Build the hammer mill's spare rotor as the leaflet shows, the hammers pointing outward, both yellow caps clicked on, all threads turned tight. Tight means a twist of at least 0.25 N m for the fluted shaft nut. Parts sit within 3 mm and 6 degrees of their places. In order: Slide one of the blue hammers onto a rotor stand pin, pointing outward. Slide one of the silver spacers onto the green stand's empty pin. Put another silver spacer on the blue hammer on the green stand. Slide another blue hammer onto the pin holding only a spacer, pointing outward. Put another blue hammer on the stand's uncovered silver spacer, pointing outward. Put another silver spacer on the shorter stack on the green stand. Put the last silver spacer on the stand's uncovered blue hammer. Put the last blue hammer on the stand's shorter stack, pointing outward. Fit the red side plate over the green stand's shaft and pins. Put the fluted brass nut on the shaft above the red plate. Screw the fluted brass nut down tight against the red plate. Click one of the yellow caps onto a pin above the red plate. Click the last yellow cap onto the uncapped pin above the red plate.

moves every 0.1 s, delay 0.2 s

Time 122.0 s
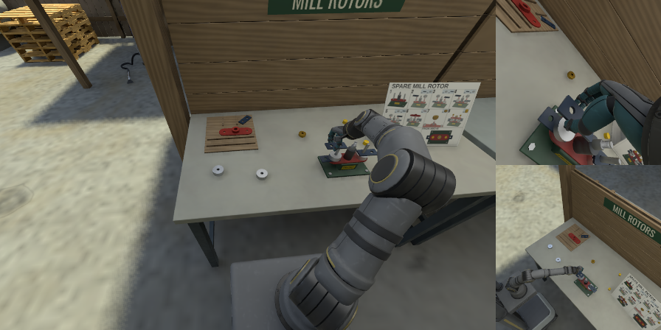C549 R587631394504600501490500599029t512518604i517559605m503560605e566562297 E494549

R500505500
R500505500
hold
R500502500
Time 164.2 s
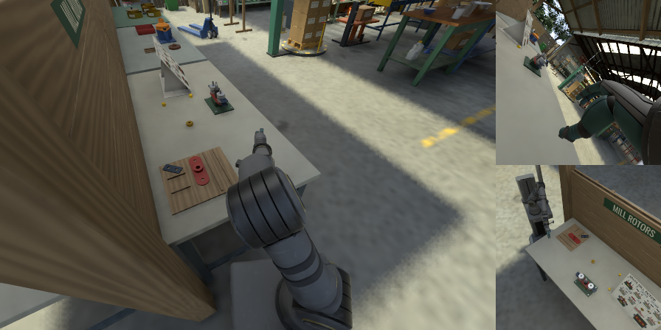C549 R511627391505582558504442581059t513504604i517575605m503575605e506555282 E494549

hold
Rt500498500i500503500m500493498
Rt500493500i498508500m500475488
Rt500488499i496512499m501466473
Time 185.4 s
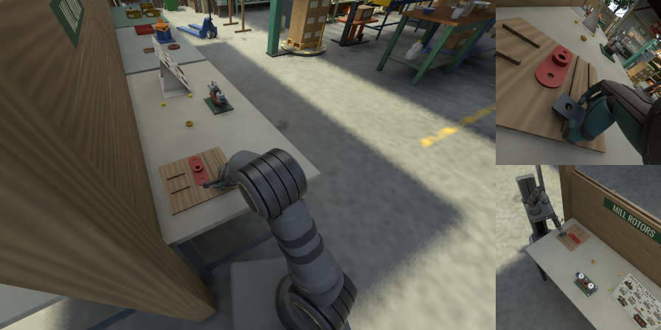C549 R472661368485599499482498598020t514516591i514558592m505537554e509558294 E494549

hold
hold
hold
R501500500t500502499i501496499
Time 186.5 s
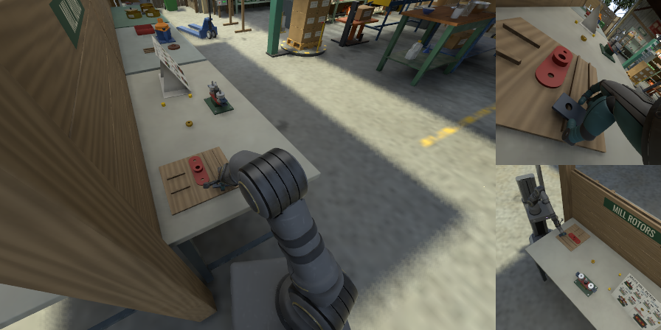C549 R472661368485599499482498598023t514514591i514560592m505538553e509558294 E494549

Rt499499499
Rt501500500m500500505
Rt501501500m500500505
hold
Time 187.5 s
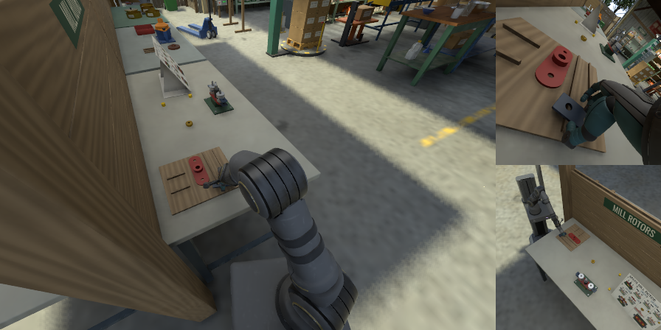C549 R472661368485599499482498598029t513511591i513568591m505537562e509558294 E494549

R503469501500500496500
R504461501499500493500
R506460501499500491500
R508472501499500490500
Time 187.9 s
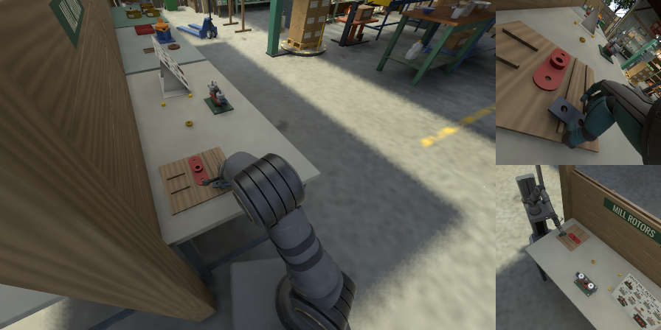C549 R472655368487599499482499598029t513511591i513568591m505537562e506557288 E494549

R507486501500501491500
R505498501
R503502501
R502503501
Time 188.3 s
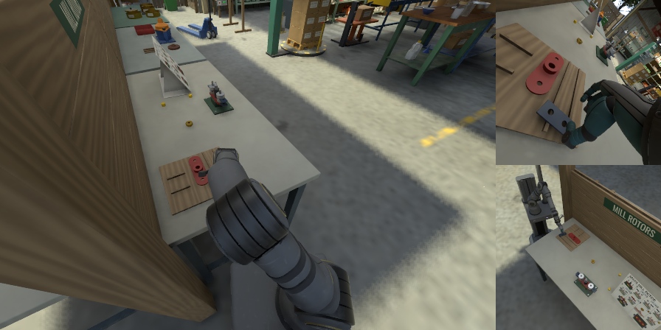C549 R475645368497600498482502598029t513511591i513568591m505537562e500558278 E494549

hold
hold
hold
hold
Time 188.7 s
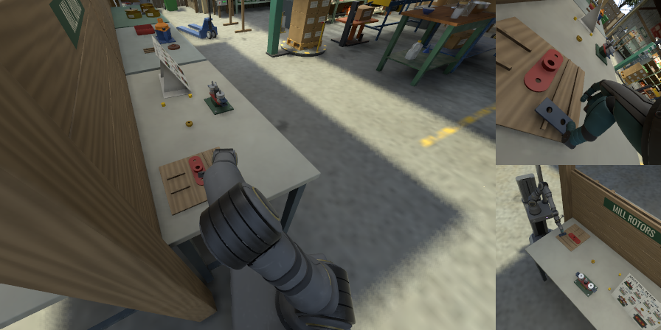C549 R475646368500600498483502598029t513511591i513568591m505537562e498559277 E494549

Rt500500501i500500502m500500501
Rt501497506i500505508m499500510
Rt502490512i502513513m499508527
Rt501483512i503516511m498532540
Rt499482506i504513505m499550532
Rt499488501i502506501m499545517
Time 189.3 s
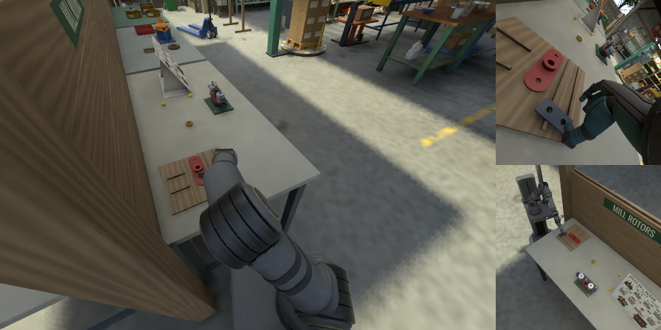C549 R475646368500600498483502598035t514508597i513574600m504537573e498559277 E494549

Rt499494499i502504499
Rm500511500
Rt499499500
Rt499509501i501496500m500496499
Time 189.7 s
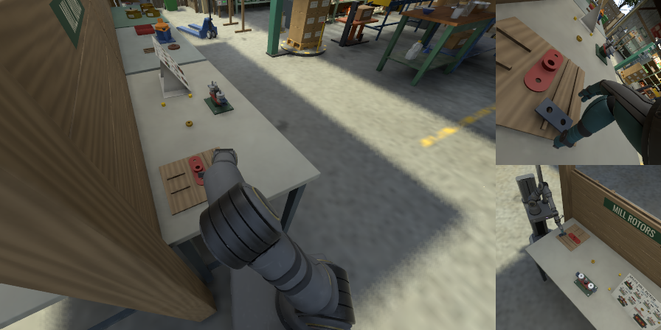C549 R475646368500600498483502598081t514491603i516588605m503586606e498559277 E494549

R501502500t500515501i501492500m500489499
R501505500500499500500t500515501i500491500m500489500
R501509501t500512500i500494499m500488500
R500512501501499500500t500505500i500493499m500488500
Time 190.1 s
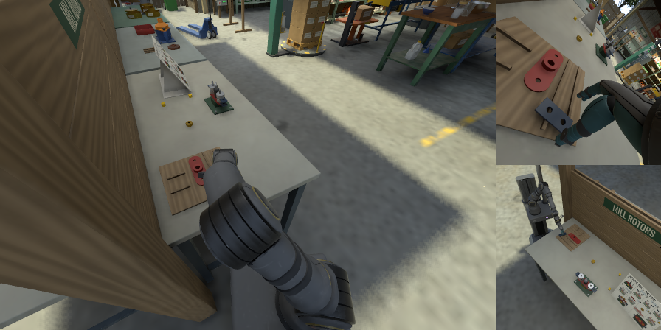C549 R475646368500600498483502598073t513497604i518582607m503585605e498559278 E494549

R500514501t500503500i500501500m500497500
R500515500t501514499i500494500m500498500
R501516500t500503500i500497500m500497500
R501517500i500497500
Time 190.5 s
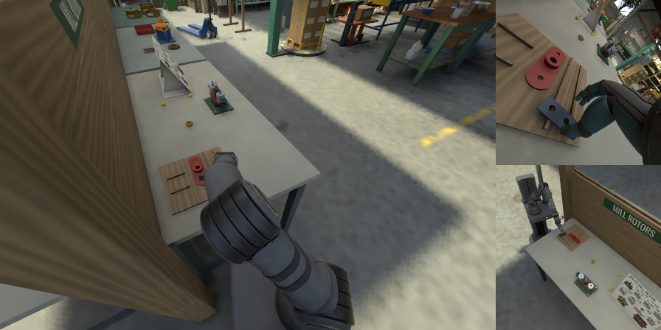C549 R475650368500600499482501598052t513507605i518573606m503571605e498560279 E494549

R501518500t500498500m500499500
R500516500t500498500i500497500m500498500
R500512500m500499500
R501508500
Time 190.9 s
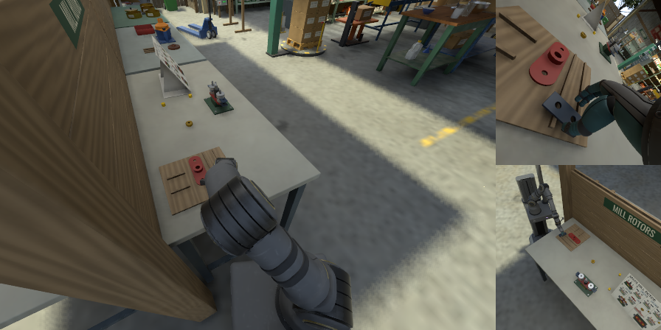C549 R475656368500600499482501598046t513512604i518571606m504569605e497561282 E494549

R501504501501500500500
hold
hold
R501500500
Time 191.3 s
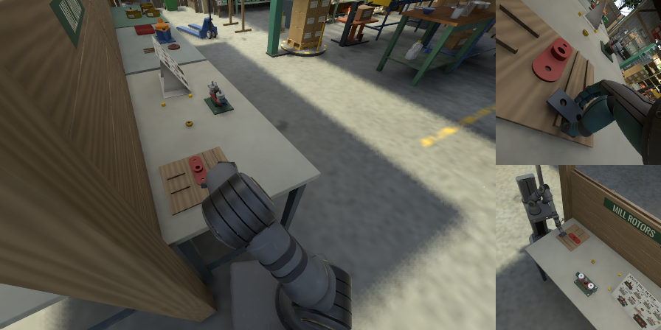C549 R475659368500600499482501598044t513511604i517568606m504568605e497562284 E494549

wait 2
Rt500501500i500499500m500498500
Rt500505500i500495500m500495500
Rm500495500
Ri500495500m500495500
Rt500504500i500494500m500495500
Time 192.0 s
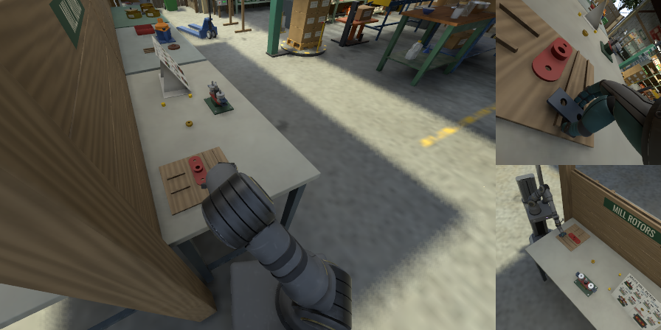C549 R475659368500600500482500598042t513512604i517567606m504567605e497562284 E494549

Rt500504500i500494500m500495500
Rt500499500i500494500m500495500
Rt500508498i500493498m500498499
Rt501522495i500487496m500495498
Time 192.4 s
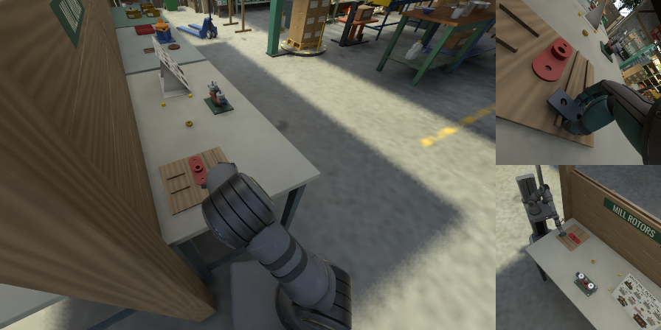C549 R475659368500600500482500598033t513516605i517561606m504561605e497562284 E494549

Rt503534489i499481493m500492497
Rt503533489m500491497
Rt504533488i499478492m500489496
hold
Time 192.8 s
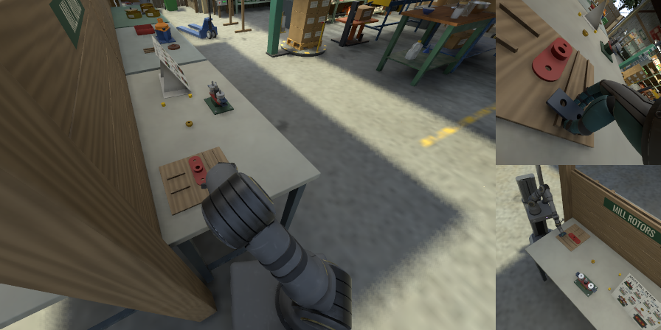C549 R475660368500600500482500598030t512517604i518559605m504560605e497562284 E494549

hold
hold
R501496500
R501491500
